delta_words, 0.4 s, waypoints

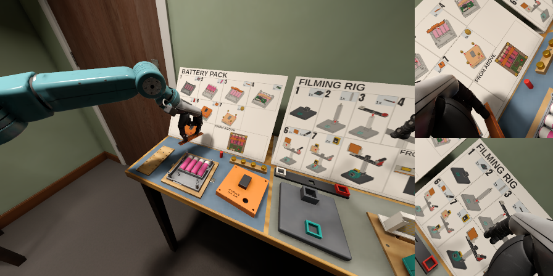R 419 171 199, 0 100 0, 20 0 98, 96, tips 15 -12 123, 21 106 124, 4 106 125. L -54 275 411, 0 100 0, -72 0 -69, 24, tips 15 -16 124, 16 -66 125, 7 -44 63. Base. Head 12 36. Camera 363, 0 58 81, 100 0 0

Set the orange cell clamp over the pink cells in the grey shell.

R right 0 L right 5 up 14 near 30 ccw 35 close 15t501488498i501511497m500500500 E501500
